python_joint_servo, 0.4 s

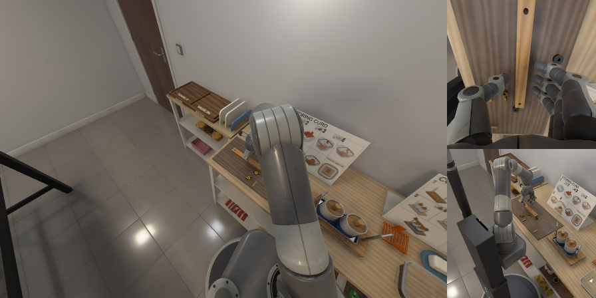R joints -52 47 -23 91 8 55 14, 546 357 78, 0 0 -100, 99 -13 0, 46, tips 0 -36 176, 30 34 178, 0 33 178, -30 33 178. Torso joints 834. Base. Camera 3 199 836, 51 34 -79, 55 -83 0
arm.servo_j([-0.913, 0.817, -0.394, 1.586, 0.141, 0.958, 0.237])
arm.gripper.move(0.046)
arm.move_thumb(0.000, -0.036, 0.176)
arm.move_index(0.030, 0.034, 0.178)
arm.move_middle(0.000, 0.033, 0.178)
arm.move_ring(-0.030, 0.033, 0.178)
torso.move(0.834)
base.move(0.000, 0.000, 0.000)

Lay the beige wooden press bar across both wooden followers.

arm.servo_j([-0.905, 0.836, -0.386, 1.585, 0.153, 0.936, 0.237])
arm.move_thumb(0.000, -0.035, 0.176)
arm.move_middle(0.000, 0.034, 0.178)
arm.move_ring(-0.030, 0.034, 0.178)
